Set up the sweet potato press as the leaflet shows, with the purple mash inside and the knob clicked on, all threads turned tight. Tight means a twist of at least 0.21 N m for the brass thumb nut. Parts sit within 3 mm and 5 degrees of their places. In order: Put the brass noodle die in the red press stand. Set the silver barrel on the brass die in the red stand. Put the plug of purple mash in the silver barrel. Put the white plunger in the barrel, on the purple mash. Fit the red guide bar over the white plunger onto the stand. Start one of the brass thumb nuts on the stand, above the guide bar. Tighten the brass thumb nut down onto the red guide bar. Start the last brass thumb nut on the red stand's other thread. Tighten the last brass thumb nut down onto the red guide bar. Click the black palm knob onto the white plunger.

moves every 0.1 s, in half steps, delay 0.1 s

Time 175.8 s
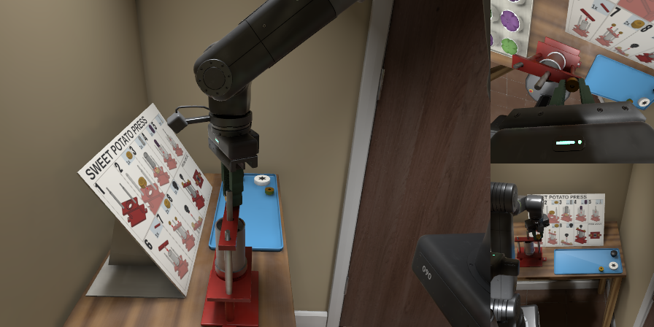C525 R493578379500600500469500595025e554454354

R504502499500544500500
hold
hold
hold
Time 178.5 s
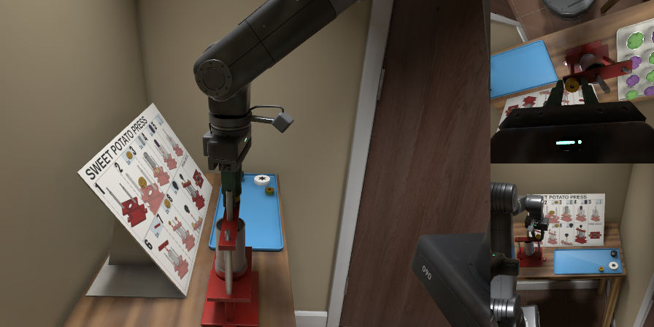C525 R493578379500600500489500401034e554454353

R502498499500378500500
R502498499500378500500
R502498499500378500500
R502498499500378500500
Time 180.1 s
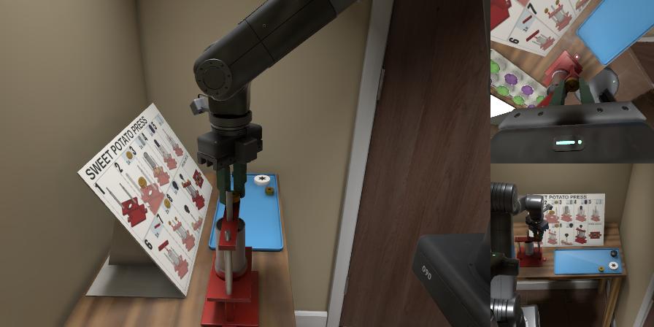C525 R493578379500600500567500574025e554454353

hold
R504498499500518500500
R504498499500550500500
R504498499500584500500
R504498499500606500500
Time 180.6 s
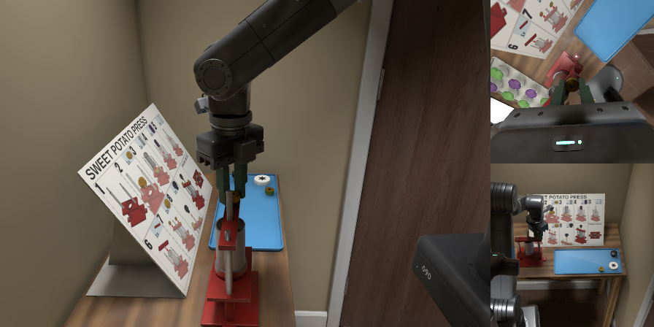C525 R493578379500600500578500562025e554454353

R504498499500618500500
R504498499500622500500
R504498499500624500500
R504498499500624500500
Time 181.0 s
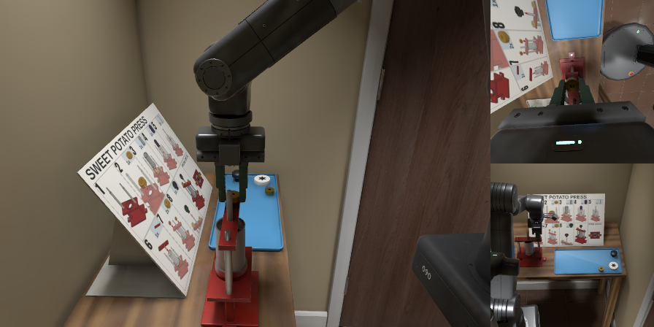C525 R493578379500600500599500486025e554454354

R504498499500622500500
R504498499500622500500
R504498499500624500500
R504498499500624500500
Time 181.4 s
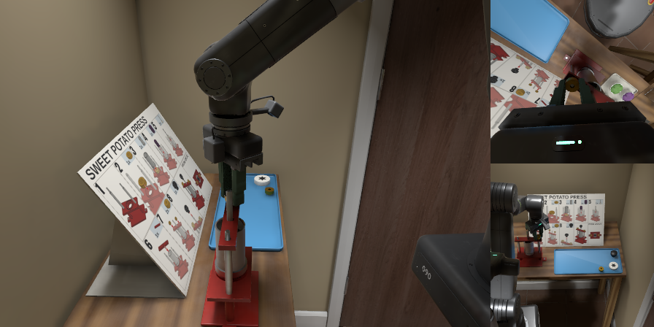C525 R493578379500600500551500414025e554454354

R504498499500622500500
R504498499500622500500
R504498499500624500500
R504498499500624500500
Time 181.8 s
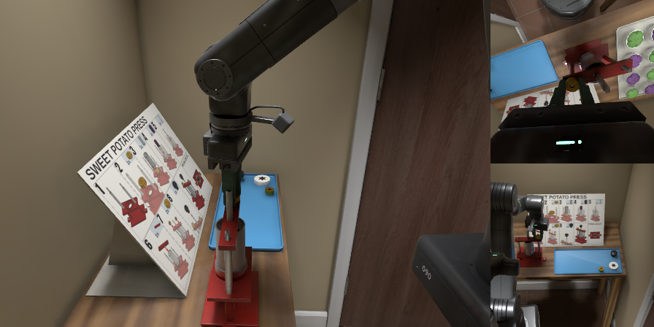C525 R493578379500600500466500406025e554454353

R504498499500622500500
R504498499500622500500
R504498499500624500500
R504498499500624500500
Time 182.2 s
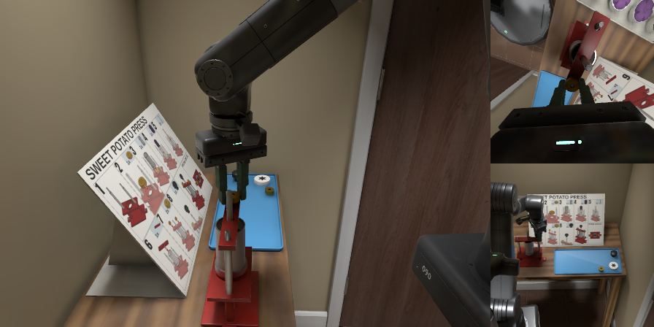C525 R493578379500600500405500468025e554454353

R504498499500622500500
R504498499500622500500
R504498499500624500500
R504498499500624500500
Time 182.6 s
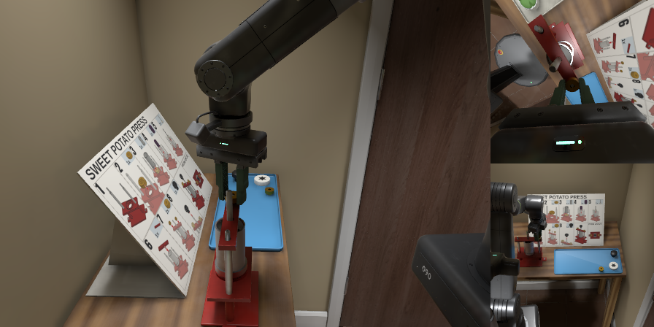C525 R493578379500600500415500553025e554454353

R504498499500614500500
R504498499500598500500
R504498499500570500500
R504498499500534500500
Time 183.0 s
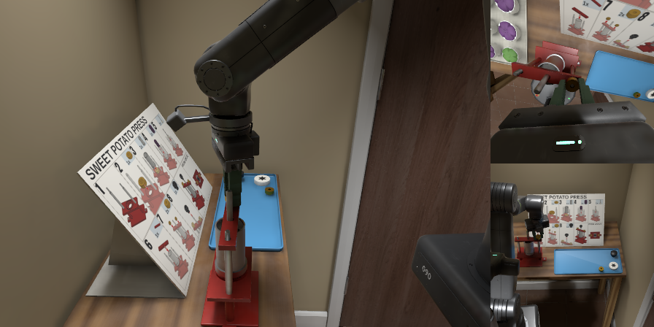C525 R493578379500600500481500598025e554454353

hold
R504498499500502500500
hold
R504498499500500500510
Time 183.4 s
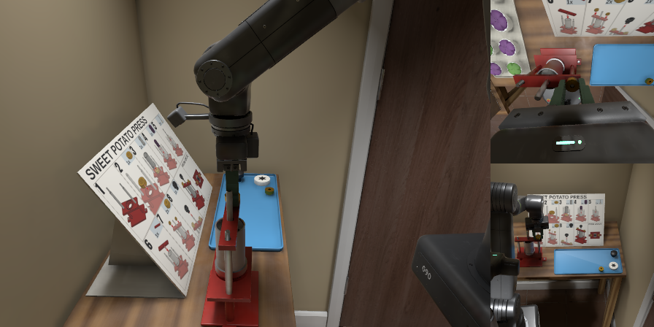C525 R493578379500600500495500600025e554454353

R504498499500500500509
hold
hold
R502498499
hold
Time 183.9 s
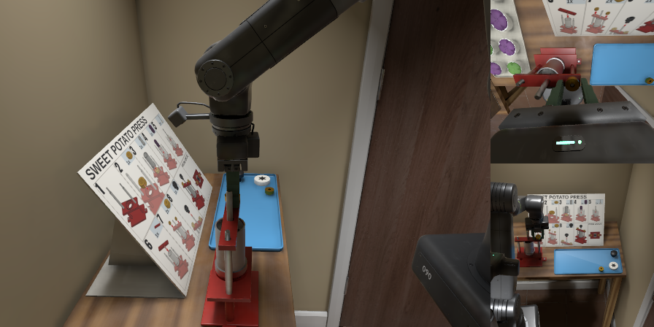C525 R493578379500600500495500600034e554454353

R500498500500482500500
R502498499500450500500
R502498499500420500500
R502498499500396500500
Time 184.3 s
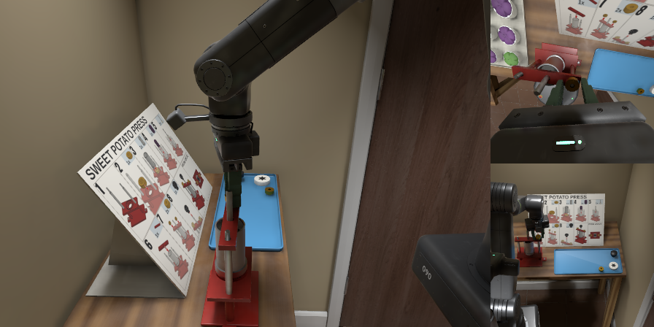C525 R493578379500600500472500596034e554454353

R502498499500382500500
R502500499500378500500
R502500499498380501500
R502498499498380501500
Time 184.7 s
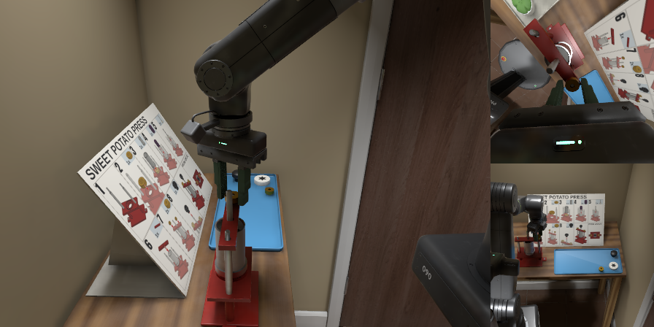C525 R493578379500600500409500542034e554454353

R502498499500378500500
R504498499500378500500
R504498499500378500500
R502498499500378500500
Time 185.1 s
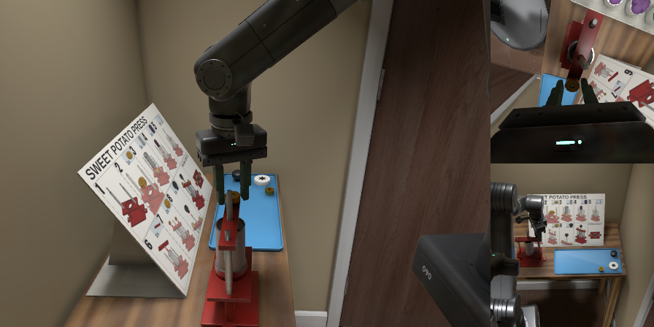C525 R493578379500600500410500456034e554454354

R502498499500378500500
R502500499500380500500
R502500499500380500500
R502498499500378500500
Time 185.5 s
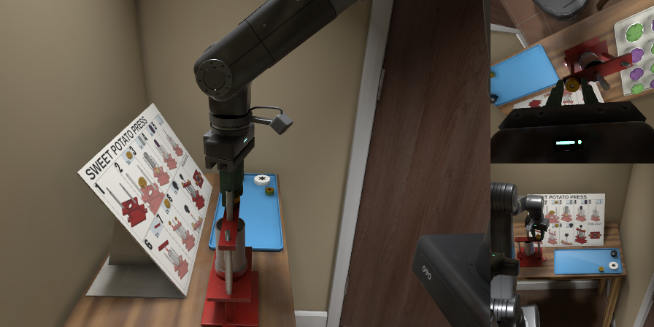C525 R493578379500600500477500403034e554454354

R502498499500378500500
R502498499500378500500
R502498499500378500500
R502498499500380500500
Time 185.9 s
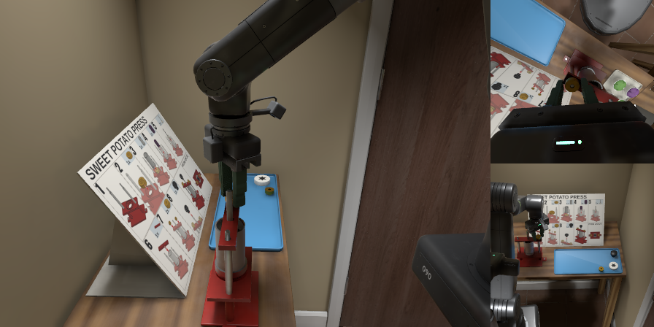C525 R493578379501600500562500421034e554454354

R502498499500380500500
R502500499500378500500
R502500499498378501500
R504498499498378501500
